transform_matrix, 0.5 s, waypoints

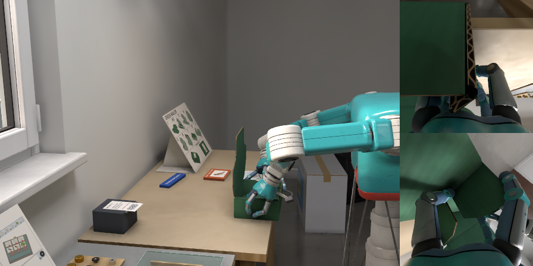R 448 -98 789, 0 71 -70, 1 70 71, 63, tips 0 -37 123, 75 0 120, 0 40 123, -93 0 111. L 468 128 777, 46 2 -89, -65 69 -32, 21, tips 0 14 120, 20 0 119, 0 -21 119, -14 0 120. Base. Camera 280 1746 1410, 22 -95 -21, -98 -22 -1
right matrix: -1.000 0.014 -0.005 0.448 0.007 0.704 0.710 -0.098 0.013 0.710 -0.704 0.789; gripper: 0.063; thumb: 0.000 -0.037 0.123; index: 0.075 0.000 0.120; middle: 0.000 0.040 0.123; ring: -0.093 0.000 0.111
left matrix: -0.608 -0.646 0.462 0.468 -0.719 0.694 0.023 0.128 -0.336 -0.318 -0.887 0.777; gripper: 0.021; thumb: 0.000 0.014 0.120; index: 0.020 0.000 0.119; middle: 0.000 -0.021 0.119; ring: -0.014 0.000 0.120
base: 0.000 0.000 0.000

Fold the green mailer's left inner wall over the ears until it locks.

right matrix: -1.000 0.013 -0.009 0.447 0.003 0.705 0.709 -0.098 0.016 0.709 -0.705 0.786; gripper: 0.068; thumb: 0.000 -0.041 0.124; index: 0.070 0.000 0.122; ring: -0.089 0.000 0.114
left matrix: -0.609 -0.646 0.460 0.468 -0.718 0.695 0.025 0.129 -0.336 -0.316 -0.887 0.772; gripper: 0.004; index: 0.021 0.000 0.120; middle: 0.000 -0.014 0.119
